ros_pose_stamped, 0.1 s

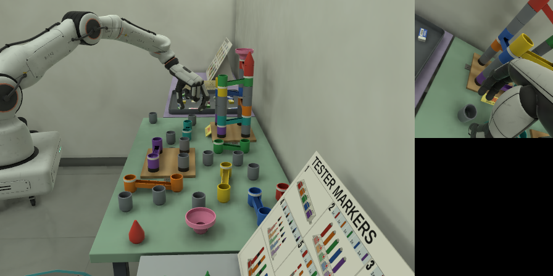R 704 462 94, -1 -1 -100, 88 -48 -1, 63, tips 21 24 177, 34 108 178, 9 109 178, -14 57 94, -30 55 85. Base. Camera 359 -988 556, 26 89 -38, 96 -28 0
pose: {position: {x: 0.7041, y: 0.4620, z: 0.0938}, orientation: {x: 0.861, y: 0.509, z: -0.009, w: 0.001}}
gripper: {position: 0.0632}
thumb: {thumb_x: 0.0212, thumb_y: 0.0240, thumb_z: 0.1765}
index: {index_x: 0.0340, index_y: 0.1081, index_z: 0.1777}
middle: {middle_x: 0.0088, middle_y: 0.1089, middle_z: 0.1779}
ring: {ring_x: -0.0140, ring_y: 0.0569, ring_z: 0.0938}
little: {little_x: -0.0304, little_y: 0.0553, little_z: 0.0849}
base: {forward: 0.0000, left: 0.0000, turn_left: 0.000}

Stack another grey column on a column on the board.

pose: {position: {x: 0.7073, y: 0.4670, z: 0.0824}, orientation: {x: 0.860, y: 0.510, z: -0.001, w: 0.001}}
gripper: {position: 0.0631}
thumb: {thumb_x: 0.0218, thumb_y: 0.0240, thumb_z: 0.1764}
index: {index_x: 0.0340, index_y: 0.1082, index_z: 0.1777}
middle: {middle_x: 0.0088, middle_y: 0.1090, middle_z: 0.1779}
ring: {ring_x: -0.0141, ring_y: 0.0570, ring_z: 0.0938}
little: {little_x: -0.0300, little_y: 0.0553, little_z: 0.0850}
base: {forward: -0.0001, left: 0.0003, turn_left: 0.000}
